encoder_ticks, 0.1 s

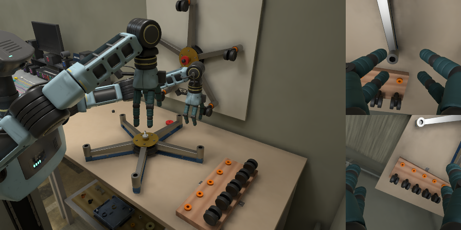R joints 130 -13 -99 28 -54 116 137, 475 35 398, 0 0 -100, 0 100 0, 112, tips 19 -66 131, 19 66 131, -19 66 131, -19 -66 131. L joints 89 38 -59 52 -111 113 80, 589 369 201, -1 1 -100, 34 94 1, 43, tips 18 29 131, 19 -30 131, -19 -29 131, -19 29 131. Torso joints 621. Base. Camera 639 -575 715, -13 88 -46, 99 15 -1
3530,1896,927,2369,1430,3363,3604,112,19,-66,131,19,66,131,-19,66,131,-19,-66,131,3056,2481,1372,2639,786,3329,2954,43,18,29,131,19,-30,131,-19,-29,131,-19,29,131,621,0,0,2048

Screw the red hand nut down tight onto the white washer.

3530,1893,926,2363,1429,3364,3602,112,19,-66,131,19,66,131,-19,66,131,-19,-66,131,3043,2514,1376,2677,799,3333,2973,44,19,30,131,19,-30,131,-19,-29,131,-19,29,131,621,0,0,2048
